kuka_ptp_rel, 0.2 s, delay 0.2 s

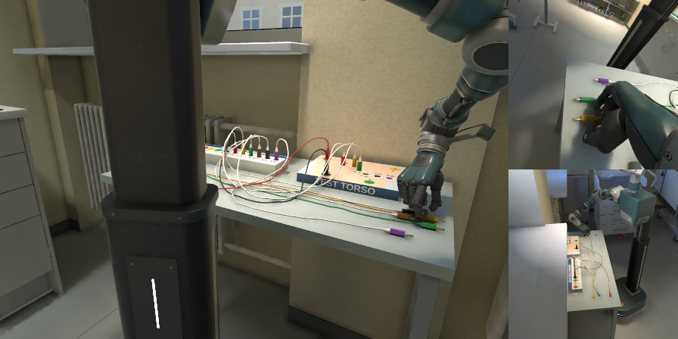R joints -16 68 -14 78 -92 93 43, 186 -493 15, -19 -15 -97, -66 75 1, 10, tips 17 29 106, 17 65 108, 7 43 74, -10 40 66, -21 39 59. Torso joints 773. Base. Camera -494 -178 338, 94 10 -32, 11 -99 1

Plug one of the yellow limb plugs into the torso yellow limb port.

PTP_REL {A1 1.30, A2 -1.02, A3 -1.18, A4 -1.11, A5 -1.44, A6 0.01, A7 -1.16}
GRIP(9.3)
